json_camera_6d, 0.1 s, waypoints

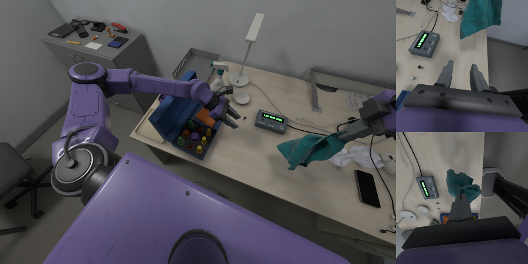R 416 9 368, -1 47 88, -29 84 -46, 2. L 162 -46 570, 78 51 35, -34 82 -45, 41. Base. Head 25 62. Camera 697, 0 -47 -88
{"right": {"position": [0.416, 0.009, 0.368], "rotation": [0.957, 0.258, -0.131, -0.289, 0.842, -0.456], "gripper": 0.002}, "left": {"position": [0.162, -0.046, 0.570], "rotation": [0.525, -0.237, -0.817, -0.336, 0.825, -0.455], "gripper": 0.041}, "base": [0.000, 0.000, 0.000], "head": [0.435, 1.082]}

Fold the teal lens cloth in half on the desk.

{"right": {"position": [0.399, -0.004, 0.364], "rotation": [0.919, 0.346, -0.188, -0.394, 0.810, -0.435], "gripper": 0.001}, "left": {"position": [0.163, -0.044, 0.567], "rotation": [0.473, -0.232, -0.850, -0.382, 0.816, -0.435], "gripper": 0.041}, "base": [0.000, 0.000, 0.000], "head": [0.430, 1.081]}
